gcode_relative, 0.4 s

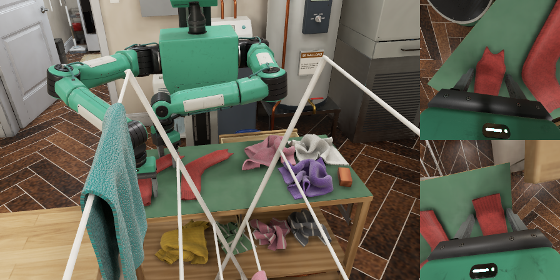R 682 -236 852, 0 0 -100, 0 -100 0, 75. L 505 -154 852, 0 0 -100, 81 59 0, 74. Base. Camera 1498 -81 1531, -85 7 -53, 10 99 -4

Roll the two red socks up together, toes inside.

T1 G91 G1 X-0.8 Y-0.7 Z1.2 A-0.2 B-0.2 C0.1 S69.2
T2 G91 G1 X-0.2 Y0.1 Z0.8 A0.0 B-0.1 C-0.3 S68.4
